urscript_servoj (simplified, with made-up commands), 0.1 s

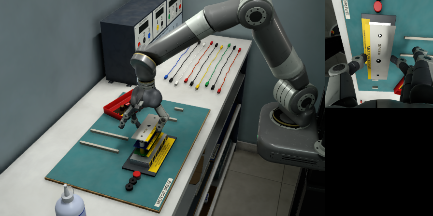R joints -35 26 -26 104 -3 63 -9, 575 123 152, 0 0 -100, 100 -10 0, 62, tips 0 -44 176, 30 99 175, 0 41 178, -30 102 174. Torso joints 860. Base. Camera 207 1214 992, 23 -80 -55, -96 -27 -1
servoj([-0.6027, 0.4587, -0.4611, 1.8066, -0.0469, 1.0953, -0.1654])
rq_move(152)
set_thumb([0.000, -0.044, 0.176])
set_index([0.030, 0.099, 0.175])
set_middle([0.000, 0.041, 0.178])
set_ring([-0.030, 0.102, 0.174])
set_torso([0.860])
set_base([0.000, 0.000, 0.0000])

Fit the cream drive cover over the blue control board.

servoj([-0.6020, 0.4602, -0.4599, 1.8102, -0.0437, 1.0885, -0.1644])
rq_move(176)
set_thumb([0.000, -0.037, 0.175])
set_index([0.030, 0.098, 0.175])
set_middle([0.000, 0.032, 0.177])
set_ring([-0.030, 0.108, 0.169])
set_base([0.000, 0.000, -0.0002])
